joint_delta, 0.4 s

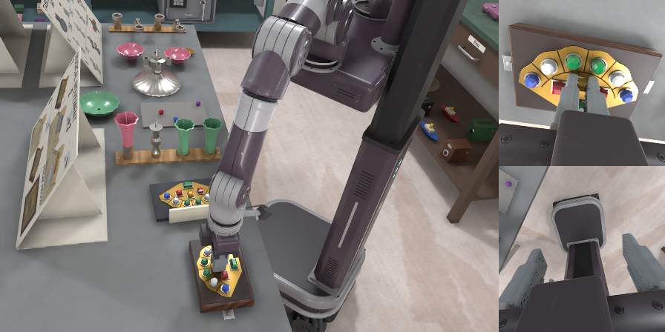R joints -23 7 15 120 0 38 23, 342 -68 334, 0 0 -100, 0 -100 0, 94. L joints 97 58 32 64 0 25 -52, 7 632 51, 0 1 -100, 71 -71 0, 12. Torso joints 784. Base. Camera -296 1208 906, 32 -68 -66, -84 -52 13

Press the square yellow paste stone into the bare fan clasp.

R500501500500500499501500 L500498499501500503501515
